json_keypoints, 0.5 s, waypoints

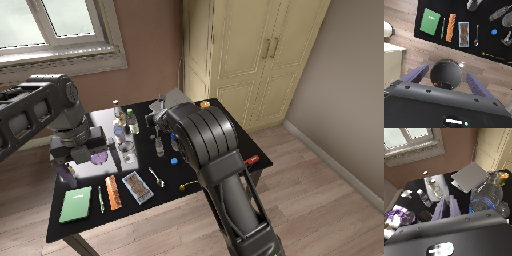R 776 -171 271, 84 0 -54, 0 -100 0, 12. L 457 75 375, 0 0 -100, 0 -100 0, 110. Camera 50 -34 834, 69 -31 -66, -41 -91 0
{"right": {"points": [675.1, -171.6, 336.0, 775.9, -155.3, 270.9, 775.9, -187.6, 270.9]}, "left": {"points": [456.6, 75.3, 495.2, 456.6, 10.3, 375.2, 456.5, 140.3, 375.2]}}

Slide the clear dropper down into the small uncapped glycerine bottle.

{"right": {"points": [675.3, -172.6, 266.2, 775.9, -157.2, 200.8, 776.0, -187.4, 200.9]}, "left": {"points": [456.4, 74.9, 495.3, 456.5, 9.9, 375.3, 456.4, 139.9, 375.3]}}
